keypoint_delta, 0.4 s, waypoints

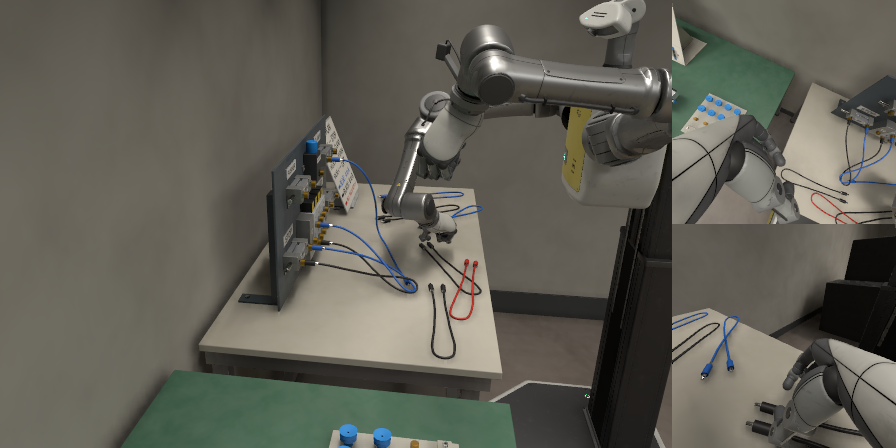R 300 718 1672, -13 83 54, 97 0 24, 12, tips 16 31 122, 18 71 123, 7 47 80, -11 43 71. L 193 296 1033, 24 66 71, 67 -64 38, 12, tips 16 -30 122, 18 -71 123, 6 -47 80, -11 -43 71. Base. Camera 759, 0 37 93, 100 0 0

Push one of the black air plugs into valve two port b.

R498529517493500498501500501t500500500i500500500m500500500r500500500 L500500501503498501497503497t500500500i500500500m500500500r500500500 B500500500
